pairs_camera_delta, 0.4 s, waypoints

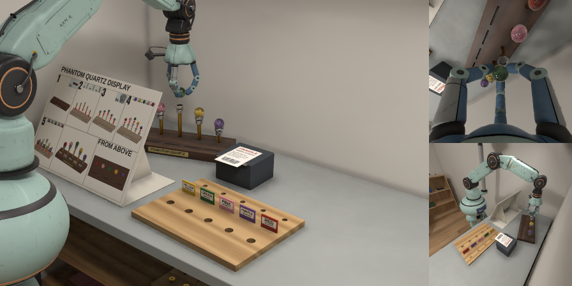R -103 -156 1701, -1 93 38, 32 -36 88, 26, tips 0 -21 145, 18 10 145, -18 11 145. Base. Camera 683, 1 -92 -38

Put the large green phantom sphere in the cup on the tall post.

position x=-3 y=+12 z=+11 rotation rx=+0.3 ry=-0.1 rz=+0.0 grip=-15 thumb thumb_x=+0 thumb_y=+20 thumb_z=-10 index index_x=-26 index_y=-14 index_z=-17 middle middle_x=+26 middle_y=-15 middle_z=-17
